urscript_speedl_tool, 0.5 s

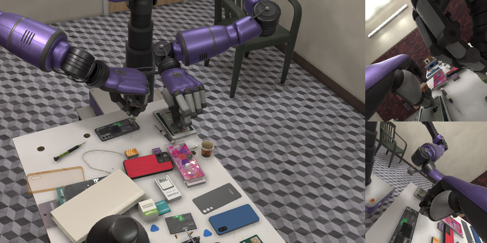R -105 1028 1294, 15 98 9, 86 -17 48, 0, tips 28 72 217, 42 92 220, 10 88 218, -18 75 98, -39 73 89. L 93 1066 1246, 25 78 -57, -31 62 72, 12, tips 29 -54 196, 30 -110 198, 11 -76 130, -17 -70 116, -37 -69 104. Camera 1126, 5 64 77, 100 -8 0

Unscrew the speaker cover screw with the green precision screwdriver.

speedl(in_tool([-0.006, 0.001, -0.001, 0.01, 0.18, -1.15]), a=5) # right
rq_move(255) # right
set_thumb([0.000, 0.000, 0.000]) # right
set_index([0.000, 0.000, 0.000]) # right
set_middle([0.000, 0.000, 0.000]) # right
set_ring([0.000, 0.000, 0.000]) # right
set_little([0.000, 0.000, 0.000]) # right
speedl(in_tool([0.000, 0.000, 0.000, 0.00, 0.00, 0.00]), a=5) # left
rq_move(237) # left
set_thumb([0.000, 0.000, 0.000]) # left
set_index([0.000, 0.000, 0.000]) # left
set_middle([0.000, 0.000, 0.000]) # left
set_ring([0.000, 0.000, 0.000]) # left
set_little([0.000, 0.000, 0.000]) # left
